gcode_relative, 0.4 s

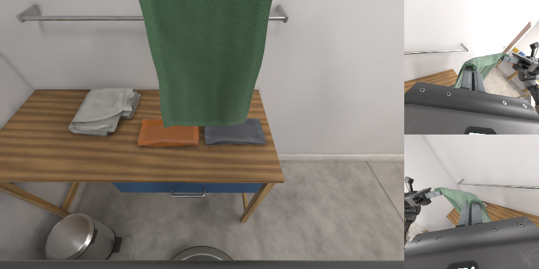R 543 -119 1473, 63 75 -21, 71 -67 -23, 3. L 543 109 1474, 63 -74 -21, -71 -67 23, 3. Base. Head 0 52. Camera 126 -2 1520, 61 0 -79, 0 -100 0

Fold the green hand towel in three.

T1 G91 G1 X0.3 Y0.7 Z-0.3 A0.0 B0.0 C0.0 S2.7
T2 G91 G1 X-0.2 Y0.6 Z-0.2 A0.0 B0.0 C0.0 S0.9
M100 (base) 0.1 0.0 0.1
